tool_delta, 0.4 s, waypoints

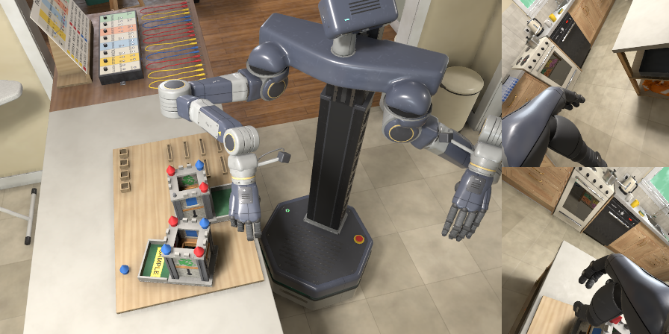R -28 956 602, 0 100 1, 5 1 -100, 29, tips 15 25 124, 24 69 125, 6 69 125, -10 40 66, -22 40 59. L 483 940 614, 0 100 0, 46 0 89, 96, tips 15 12 123, 21 -106 124, 4 -106 125, -13 -107 122, -28 -104 102. Base. Camera 1219, -3 77 64, 100 3 0

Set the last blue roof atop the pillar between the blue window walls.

R355489489500500509509t500496501i500503501m500503500r500500499l500500499 L501501499500500500500 B500500500
